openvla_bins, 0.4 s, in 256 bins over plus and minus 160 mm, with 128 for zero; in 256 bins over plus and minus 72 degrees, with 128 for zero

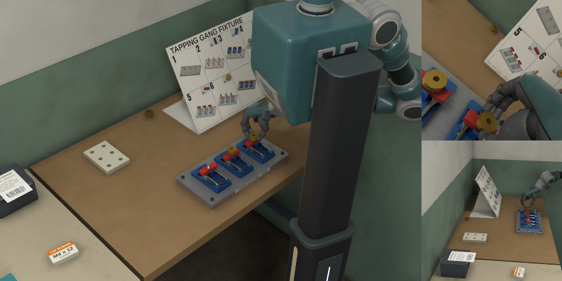R 135 -18 1750, -5 76 65, -76 -45 47, 22, tips 14 29 124, 24 67 125, 6 66 126, -10 43 56, -22 42 51. Base. Camera 1159, 0 -78 -62

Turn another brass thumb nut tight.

128 128 128 128 195 183 14 128 129 128 128 126 128 128 126 127 128 128 128 128 128 128 128 128 128
